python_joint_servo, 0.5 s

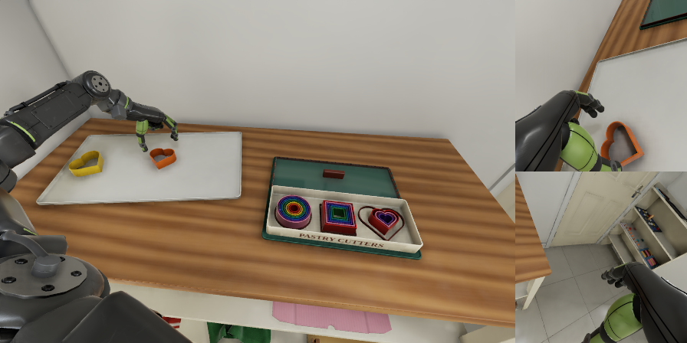R joints 80 104 -48 122 -98 91 -134, 328 -482 271, 1 0 -100, 87 -49 1, 96, tips 15 -12 123, 21 106 124, 4 106 125, -13 107 122, -28 104 102. L joints 44 82 -41 67 108 -62 -44, 453 596 81, -1 0 -100, -94 33 1, 79, tips 15 0 124, 24 -94 125, 6 -93 126, -10 -40 66, -21 -39 59. Torso joints 350. Base. Head 30 44. Camera 91 42 522, 62 36 -69, 50 -87 0
right.servo_j([1.399, 1.813, -0.837, 2.121, -1.713, 1.580, -2.346])
right.gripper.move(0.096)
right.move_thumb(0.015, -0.012, 0.123)
right.move_index(0.021, 0.106, 0.124)
right.move_middle(0.004, 0.106, 0.125)
right.move_ring(-0.013, 0.107, 0.122)
right.move_little(-0.028, 0.104, 0.102)
left.servo_j([0.760, 1.440, -0.721, 1.163, 1.889, -1.078, -0.761])
left.gripper.move(0.079)
left.move_thumb(0.015, 0.000, 0.124)
left.move_index(0.024, -0.094, 0.125)
left.move_middle(0.006, -0.093, 0.126)
left.move_ring(-0.010, -0.040, 0.066)
left.move_little(-0.021, -0.039, 0.059)
torso.move(0.350)
base.move(0.000, 0.000, 0.000)
head.move(0.522, 0.768)

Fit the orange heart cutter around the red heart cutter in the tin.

left.servo_j([0.739, 1.433, -0.728, 1.159, 1.896, -1.052, -0.773])
left.move_index(0.024, -0.093, 0.125)
left.move_little(-0.021, -0.039, 0.060)
head.move(0.523, 0.767)
